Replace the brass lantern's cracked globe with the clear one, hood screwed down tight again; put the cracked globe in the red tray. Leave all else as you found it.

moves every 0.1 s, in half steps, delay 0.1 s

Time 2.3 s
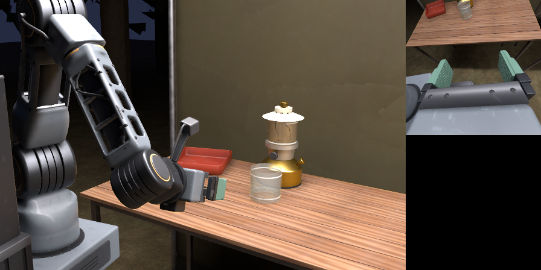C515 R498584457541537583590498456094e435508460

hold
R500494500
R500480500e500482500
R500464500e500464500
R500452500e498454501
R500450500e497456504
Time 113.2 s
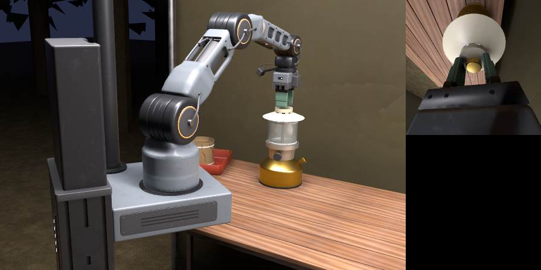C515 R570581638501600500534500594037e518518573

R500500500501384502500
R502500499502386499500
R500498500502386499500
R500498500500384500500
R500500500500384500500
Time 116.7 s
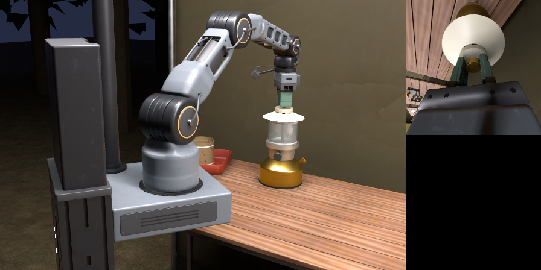C515 R569581638501600501503499600027e518518573

R500500500499616503500
R499500498499614503500
R499500498499616503500
R501500497499616503500
R501500497499616503500
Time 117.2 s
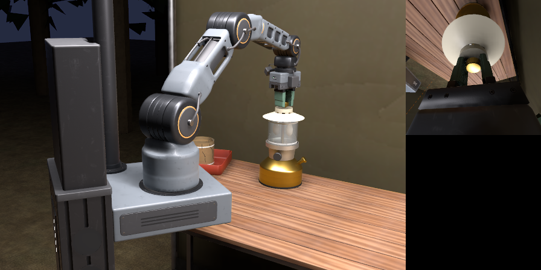C515 R569581638501600500588499548027e518518573

R501500497501616502500
R499500498501608502510
R499500498501572502500
R499500498501530502500
hold
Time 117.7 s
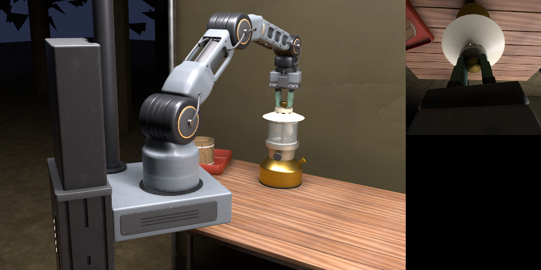C515 R570581638501600500591499458032e518519573

hold
hold
hold
hold
R500500500500454500500
R500500500500408500500
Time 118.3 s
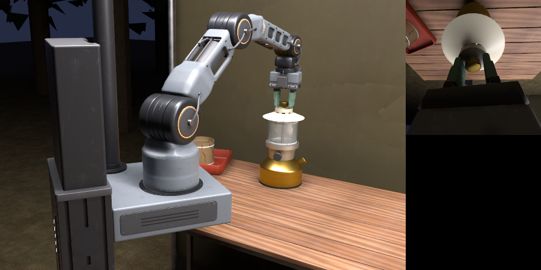C515 R570581638500600500595500468037e518519573

R500500500500386500500
R500500500500384500500
R500500500501384502500
R500500500501384502500
R502500499501386502500
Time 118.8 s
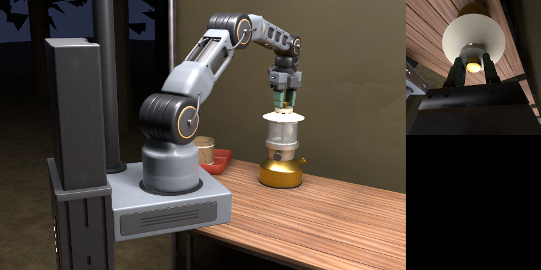C515 R569581638500600500582500557037e518519573

R500500500502386499500
R500500500502384499500
R500498500500384500500
R500498500500384500500
R500500500501384502500
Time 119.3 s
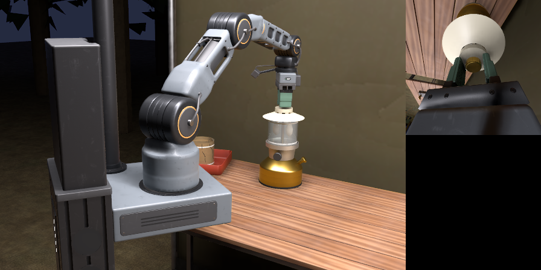C515 R570581638500600500493500600037e518519573

R500500500501384502500
R502500499500384500500
R500500500500384500500
R500500500500386500500
R500500500500384500500
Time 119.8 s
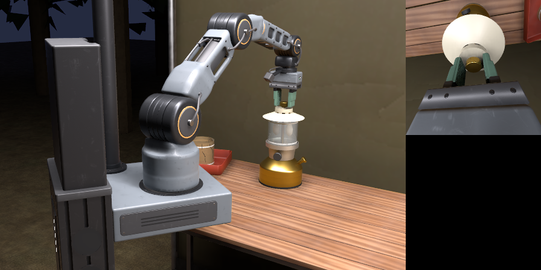C515 R570581638500600500410500544037e518519573

R500500500503384501500
R500500500503384501500
R500500500500386500500
R500500500500384500500
R500500500500384500500
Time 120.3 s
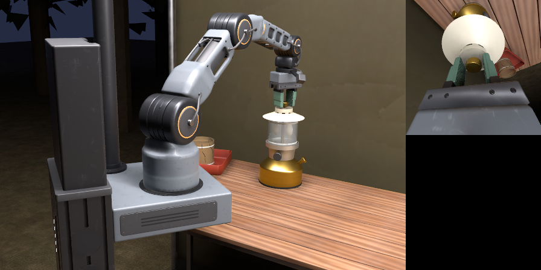C515 R570581638500600500417500445037e518519573

R501500497500386500500
R500500500500384500500
R500498500501384502500
R500498500503384501500
R500500500503386501500
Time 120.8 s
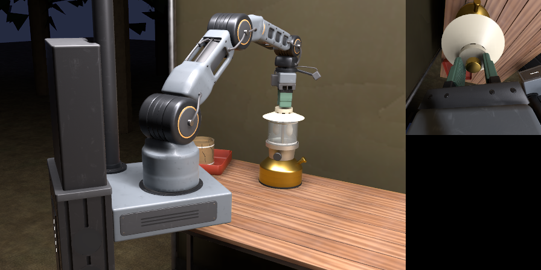C515 R570581638500600500506500400037e518519573

R500500500500392500463
R500500500500428500500
R500500500500470500500
hold
R500500500500508500500
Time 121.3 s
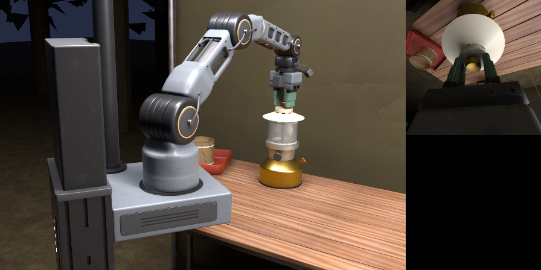C515 R570581638500600500564500423035e518519573

R500500500500546500500
R500500500500588500500
R500500500500608500500
R500502500500612500500
R500502500499614498500
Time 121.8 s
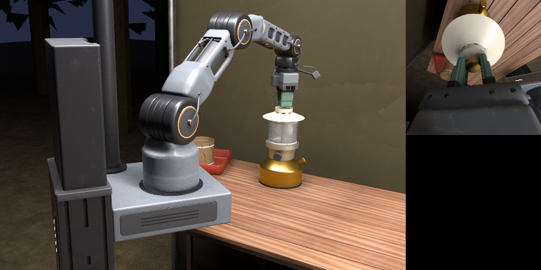C515 R570581638500600500508500400027e518519573

R500502500497614499500
R500502500497614499500
R500502500497614499500
R500502500498614501500
R500504500498614501500
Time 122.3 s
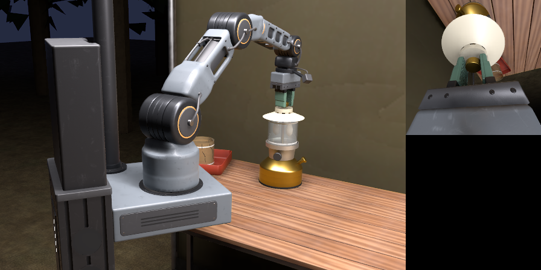C515 R570581638500600501413501450027e518518573

R500504500498614501500
R500504500496614502500
R500504500496614502500
R500504500496614502500
R500504500496614502500
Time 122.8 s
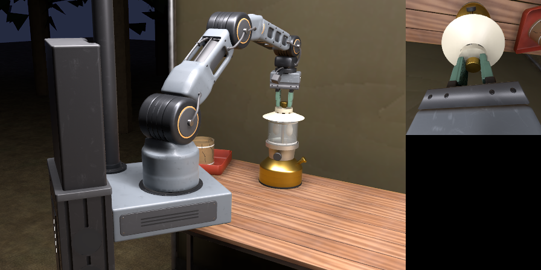C515 R569581638501600501408501539027e518518573

R500504500499614503500
R500506500499614503500
R500506500499614503500
R500506500499614503500
R500506500499612503500
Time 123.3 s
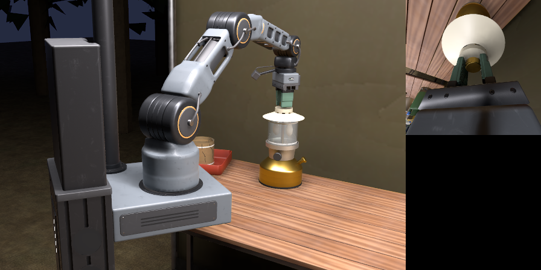C515 R569582638502600501486500599027e518518573

R500506500499612503500
R500506500499610503500
R500506500499592503500
R502506499499568503500
R502506499501538502500
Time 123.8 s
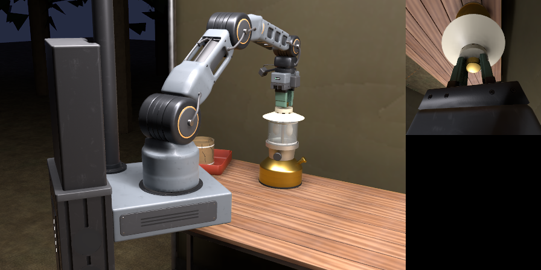C515 R569582638501600500569499572027e518519573

hold
hold
hold
R500504500501504502533
R500500500
hold
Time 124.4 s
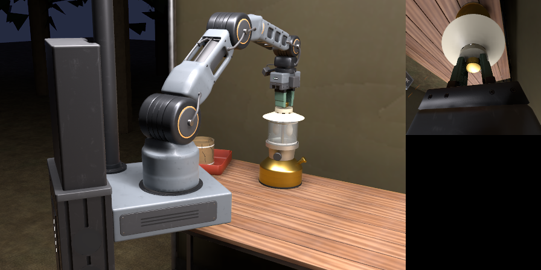C515 R569582638501600500576499565028e518519573

hold
hold
hold
hold
hold
R500484500500500500534
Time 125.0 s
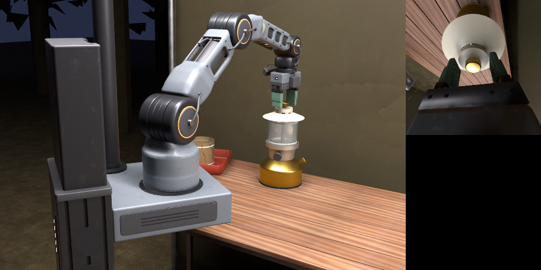C515 R570582638501600500577499564060e518519573

R499466498
R497442493504498498500
R491428486506498495500
R477438471515500489500
R463462456523500482500
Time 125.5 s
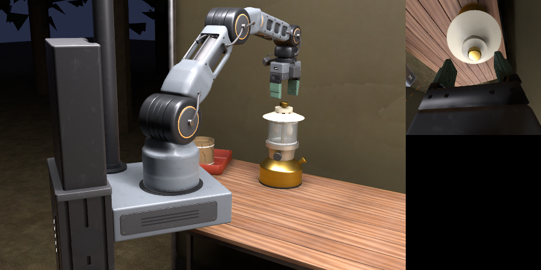C515 R568569636503600504577495564085e513510567

R458480445526500481500
R458486445526500481500
R462490447524502482500
R463490451523500482500
R471492463517500485500
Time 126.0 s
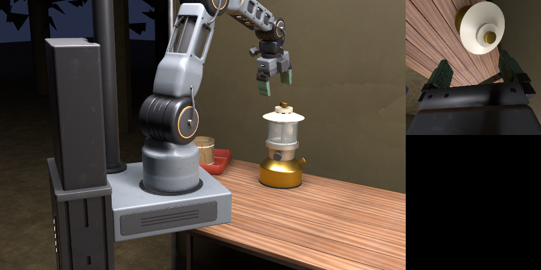C515 R559565624519595525574470560094e499495548

R482494476511500490500
R490498489505500496500
hold
hold
hold
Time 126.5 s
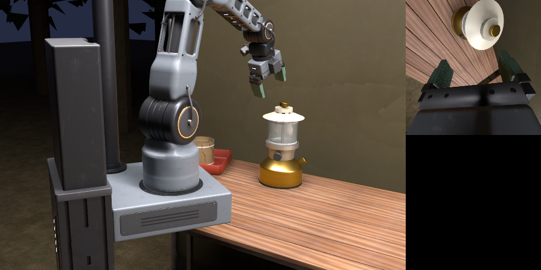C515 R554564618526590533571458557094e492492539

hold
hold
hold
hold
hold
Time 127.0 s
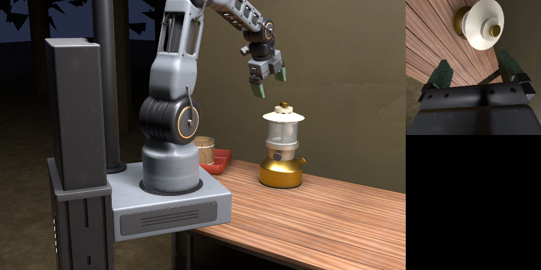C515 R554564618526591533571459557094e492492539

hold
hold
hold
hold
hold
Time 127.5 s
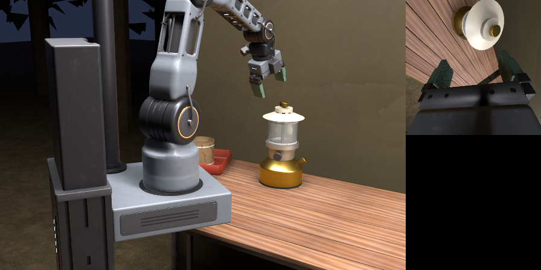C515 R554564618526591533571459557094e492492539

done
